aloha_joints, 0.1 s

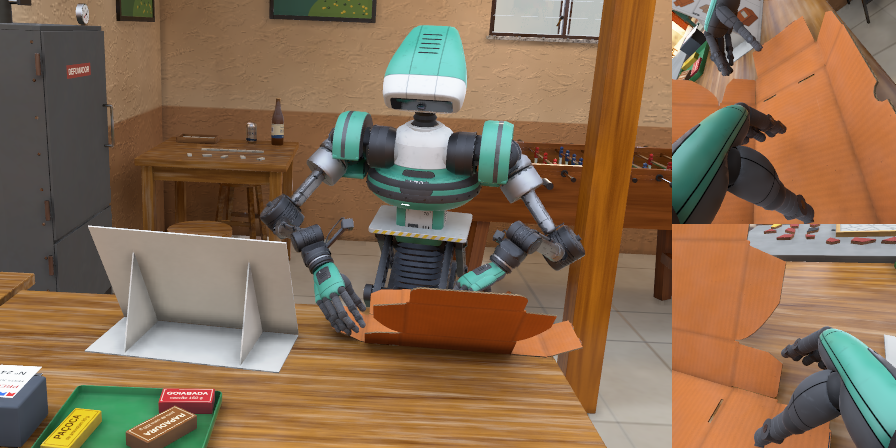R joints 49 30 -42 86 64 -50 32, 604 -39 845, -10 63 -77, 99 16 0, 90, tips 15 -7 125, 21 96 127, 4 100 125, -12 101 122, -28 99 105. L joints 25 39 -13 108 69 -82 -41, 475 193 827, 2 -1 -100, -41 91 -2, 90, tips 15 7 125, 21 -97 127, 4 -100 125, -12 -101 121, -28 -101 104. Torso joints 221. Base. Camera 2089 284 1461, -93 -24 -26, -26 96 4
[0.432, 0.673, -0.224, 1.882, 1.199, -1.432, -0.713, 0.94, 0.015, 0.007, 0.125, 0.021, -0.097, 0.127, 0.004, -0.100, 0.125, -0.012, -0.101, 0.121, -0.028, -0.101, 0.104, 0.847, 0.531, -0.736, 1.499, 1.115, -0.865, 0.567, 0.94, 0.015, -0.007, 0.125, 0.021, 0.096, 0.127, 0.004, 0.100, 0.125, -0.012, 0.101, 0.122, -0.028, 0.099, 0.105, 0.221, 0.000, 0.000, 0.000]

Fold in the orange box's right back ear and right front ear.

[0.381, 0.656, -0.246, 1.847, 1.163, -1.361, -0.757, 0.94, 0.015, 0.007, 0.125, 0.021, -0.101, 0.125, 0.004, -0.100, 0.125, -0.012, -0.101, 0.122, -0.028, -0.101, 0.105, 0.843, 0.449, -0.772, 1.406, 1.069, -0.808, 0.547, 0.94, 0.015, -0.007, 0.125, 0.021, 0.101, 0.126, 0.004, 0.101, 0.125, -0.012, 0.101, 0.122, -0.028, 0.101, 0.105, 0.221, 0.000, 0.000, 0.000]
